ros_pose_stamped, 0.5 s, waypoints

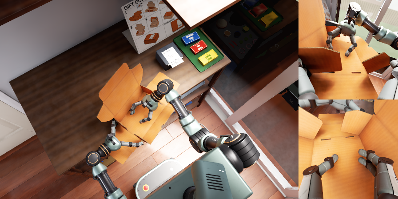R 475 -54 882, -5 77 -63, 98 17 13, 49, tips 0 -34 146, 12 33 147, -12 33 147. L 433 18 914, 15 -97 -18, -96 -19 21, 126, tips 0 102 126, 12 -106 125, -12 -101 130. Base. Camera 158 93 2089, 28 -20 -94, -56 -83 1
right_pose: {position: {x: 0.4752, y: -0.0541, z: 0.8820}, orientation: {x: -0.561, y: -0.708, z: -0.318, w: 0.289}}
right_gripper: {position: 0.0493}
right_thumb: {thumb_x: 0.0000, thumb_y: -0.0337, thumb_z: 0.1458}
right_index: {index_x: 0.0115, index_y: 0.0326, index_z: 0.1465}
right_middle: {middle_x: -0.0115, middle_y: 0.0329, middle_z: 0.1470}
left_pose: {position: {x: 0.4328, y: 0.0178, z: 0.9145}, orientation: {x: 0.633, y: -0.434, z: 0.439, w: 0.468}}
left_gripper: {position: 0.1261}
left_thumb: {thumb_x: 0.0000, thumb_y: 0.1017, thumb_z: 0.1256}
left_index: {index_x: 0.0115, index_y: -0.1062, index_z: 0.1253}
left_middle: {middle_x: -0.0115, middle_y: -0.1006, middle_z: 0.1297}
base: {forward: 0.0000, left: 0.0000, turn_left: 0.000}

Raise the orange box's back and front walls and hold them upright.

right_pose: {position: {x: 0.4749, y: -0.0542, z: 0.8675}, orientation: {x: -0.562, y: -0.709, z: -0.318, w: 0.282}}
right_gripper: {position: 0.0511}
right_thumb: {thumb_x: 0.0000, thumb_y: -0.0358, thumb_z: 0.1472}
right_index: {index_x: 0.0115, index_y: 0.0322, index_z: 0.1464}
right_middle: {middle_x: -0.0115, middle_y: 0.0326, middle_z: 0.1463}
left_pose: {position: {x: 0.4370, y: 0.0082, z: 0.8730}, orientation: {x: 0.628, y: -0.504, z: 0.491, w: 0.333}}
left_thumb: {thumb_x: 0.0000, thumb_y: 0.1013, thumb_z: 0.1259}
left_index: {index_x: 0.0115, index_y: -0.1024, index_z: 0.1283}
left_middle: {middle_x: -0.0115, middle_y: -0.1023, middle_z: 0.1283}
base: {forward: -0.0001, left: 0.0000, turn_left: 0.000}
